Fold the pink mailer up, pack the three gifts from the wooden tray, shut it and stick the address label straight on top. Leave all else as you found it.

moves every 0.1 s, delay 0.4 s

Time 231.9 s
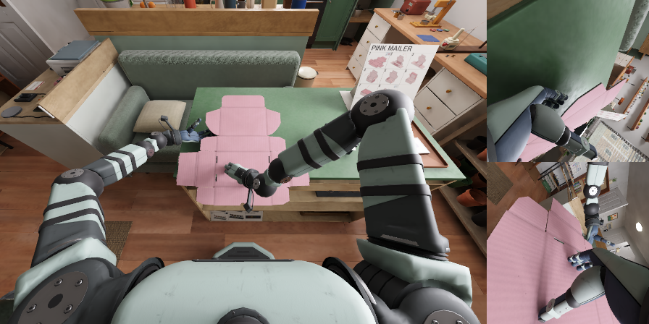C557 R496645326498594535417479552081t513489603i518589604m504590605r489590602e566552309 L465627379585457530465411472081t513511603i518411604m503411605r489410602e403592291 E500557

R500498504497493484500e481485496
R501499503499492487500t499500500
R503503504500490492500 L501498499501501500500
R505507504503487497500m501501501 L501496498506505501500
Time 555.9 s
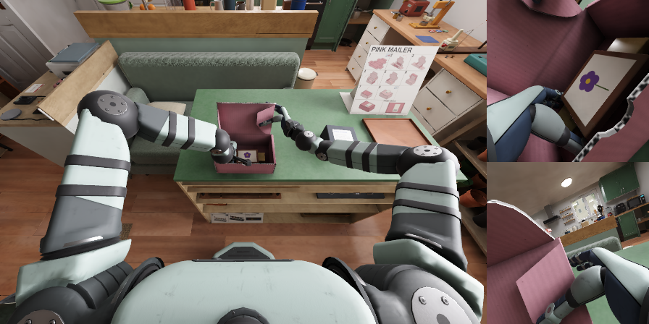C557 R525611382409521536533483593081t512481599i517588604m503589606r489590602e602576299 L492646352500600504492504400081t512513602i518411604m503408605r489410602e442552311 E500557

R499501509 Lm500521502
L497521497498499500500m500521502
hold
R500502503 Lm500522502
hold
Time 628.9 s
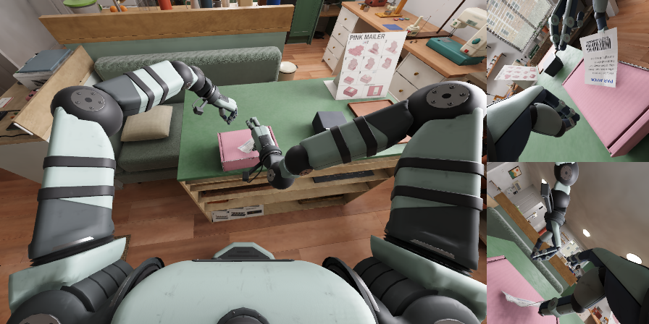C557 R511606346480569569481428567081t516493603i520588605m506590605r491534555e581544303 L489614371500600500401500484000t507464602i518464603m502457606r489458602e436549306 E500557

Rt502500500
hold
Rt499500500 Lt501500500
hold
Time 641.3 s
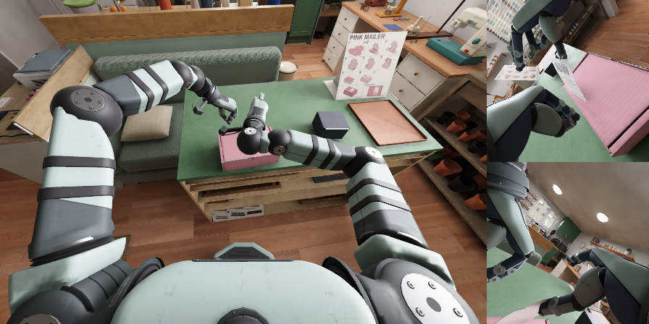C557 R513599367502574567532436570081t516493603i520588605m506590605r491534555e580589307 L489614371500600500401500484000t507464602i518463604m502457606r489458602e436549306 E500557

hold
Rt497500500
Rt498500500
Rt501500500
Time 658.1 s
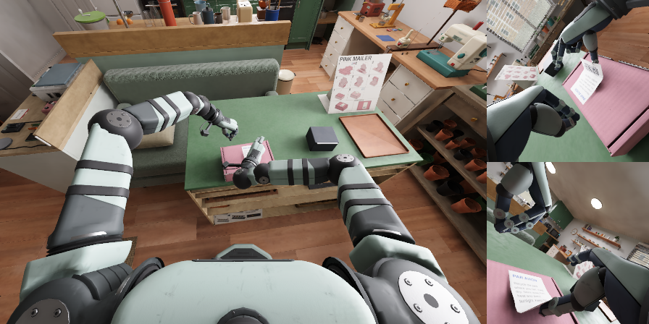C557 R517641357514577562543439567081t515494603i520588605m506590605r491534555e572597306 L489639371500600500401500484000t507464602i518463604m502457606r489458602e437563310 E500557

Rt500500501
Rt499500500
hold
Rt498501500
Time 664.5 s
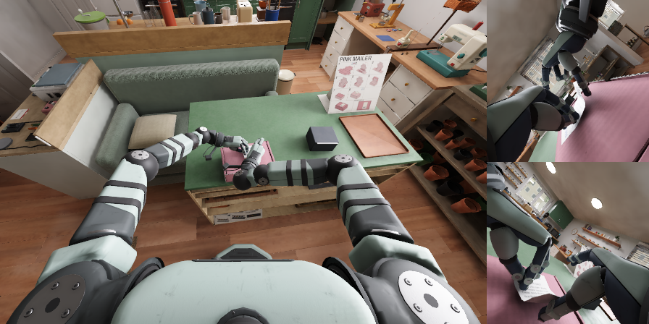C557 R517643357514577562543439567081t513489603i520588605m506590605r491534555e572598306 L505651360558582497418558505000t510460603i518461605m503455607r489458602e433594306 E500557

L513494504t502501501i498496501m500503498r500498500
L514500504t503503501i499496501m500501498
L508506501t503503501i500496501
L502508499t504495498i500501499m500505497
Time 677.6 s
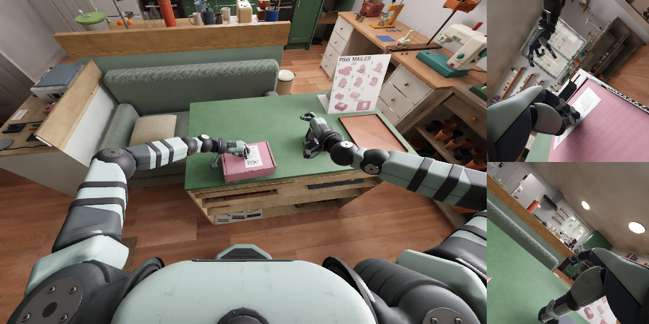C557 R562616363481581555497444583081t513489603i520588605m506590605r491534555e623566271 L506652356547588508413548486000t510461601i519461605m502456606r489458602e421588304 E500557

L508508499
L501509499
Lm501503499
hold
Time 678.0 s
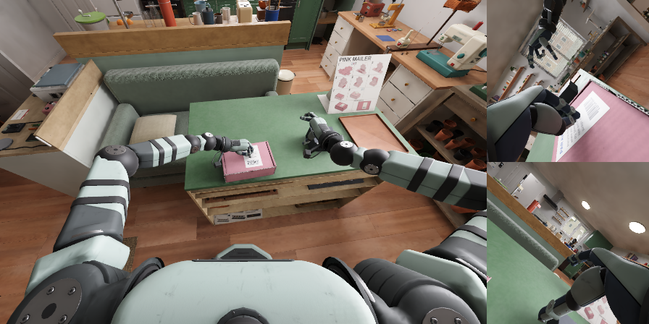C557 R562616363481582555497444583081t513489603i520588605m506590605r491534555e623566270 L511650356547588508413547486000t510461601i519461605m502456606r489458602e423587305 E500557

Lm501503499
hold
hold
hold
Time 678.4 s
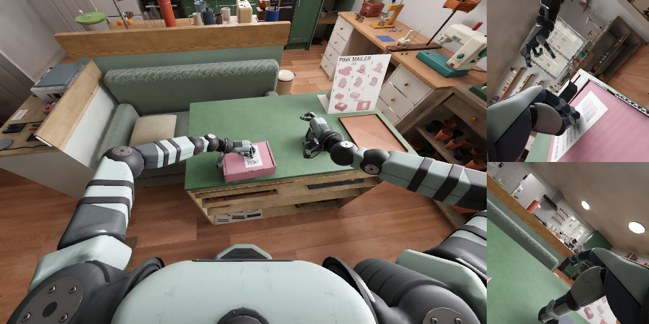C557 R562616363481581555497444583081t513489603i520588605m506590605r491534555e623566271 L513652357547588508413548486000t510461601i519461605m502456606r489458602e425589306 E500557

hold
R498499499
hold
hold
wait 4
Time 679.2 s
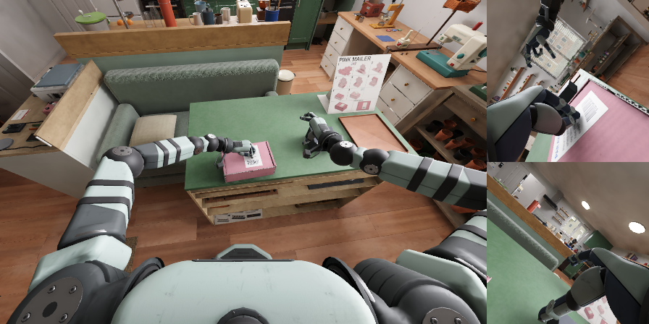C557 R562616363481582555497444583081t513489603i520588605m506590605r491534555e623566271 L513652357547588508413548486000t510461601i519461605m502456606r489458602e425589306 E500557

hold
hold
hold
hold
hold
Lm500502499
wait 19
L496484498t500502501i501498501m500502500r500499500
L491466497t500515504i502487503m499489503r499486503
L480457496t498537504i502466504m498468503r499466503e474475493
L467462492t498547500i500455500m500458500r498456500
L456469489t502538497i498463497m501468498r501466498
L450475488i498478495m502484497r502482497
L447479489t503509498i498491497m502491497r502493497
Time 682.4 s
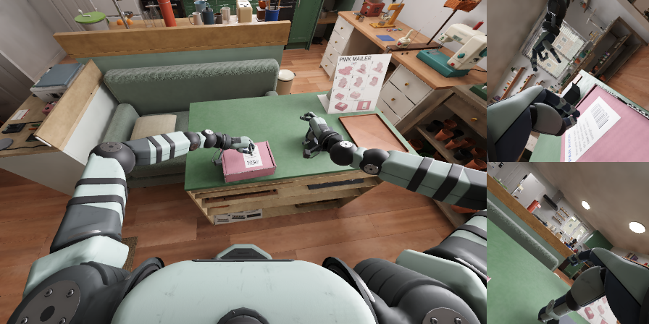C557 R562616363481582555497444583081t513489603i520588605m506590605r491534555e623566270 L510644356546588508413547486001t510467604i521455606m502451608r489452604e422584305 E500557

L447479489
L448479489t501501500i499497499r500498499
L452480489m500499500e475491474
L469487492t501499501i499498499
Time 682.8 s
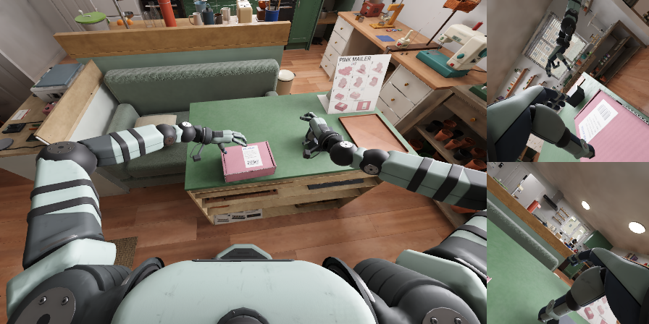C557 R562616363481582555497444583081t513489603i520588605m506590605r491534555e623566271 L492632352546588508413547486081t511509603i520414605m502414607r489412603e407575298 E500557

hold
hold
L501500500
hold
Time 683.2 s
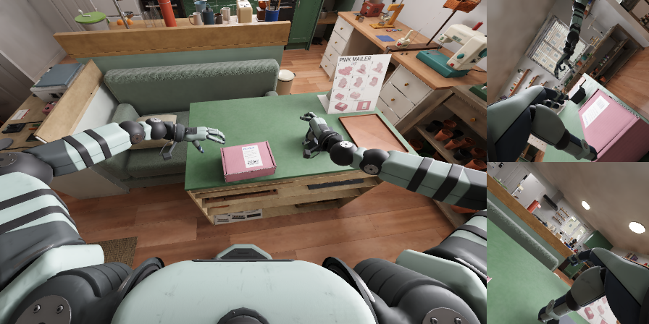C557 R562616363481582555497444583081t513489603i520588605m506590605r491534555e623566271 L472624348547588508413547486081t512511603i519411604m503410605r489410602e394569286 E500557

hold
hold
hold
hold
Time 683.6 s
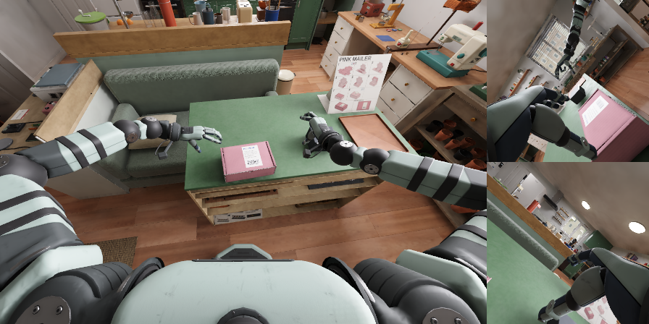C557 R562616363481582555497444583081t513489603i520588605m506590605r491534555e623566270 L471623348546588508413547486081t512510603i518414605m503410606r489410602e393568284 E500557

hold
hold
hold
hold
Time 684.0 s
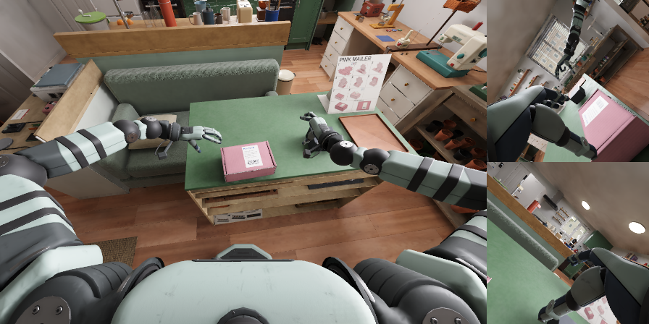C557 R562616363481582555497444583081t513489603i520588605m506590605r491534555e623566271 L471623348546588508413547486081t513510603i518415605m503410606r489410602e393568285 E500557

hold
hold
hold
hold
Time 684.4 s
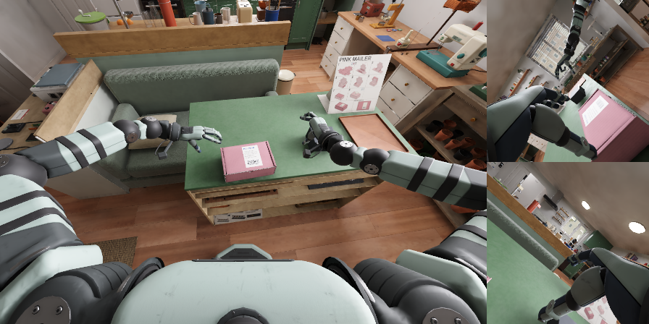C557 R562616363481582555497444583081t513489603i520588605m506590605r491534555e623566271 L471623348546588508413547486081t513510603i518415605m503410606r489410602e393568285 E500557

hold
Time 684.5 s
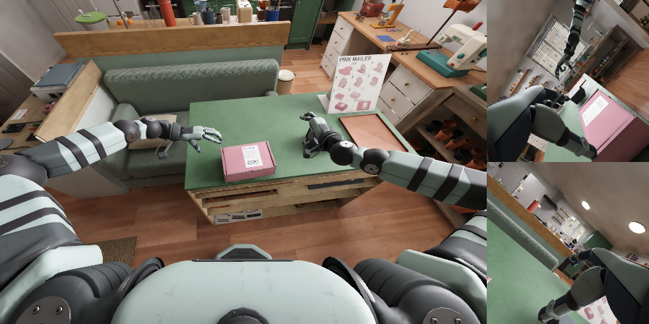C557 R562616363481582555497444583081t513489603i520588605m506590605r491534555e623566271 L471623348546588508413547486081t513510603i518415605m503410606r489410602e393568285 E500557

hold
hold
hold
hold
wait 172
done
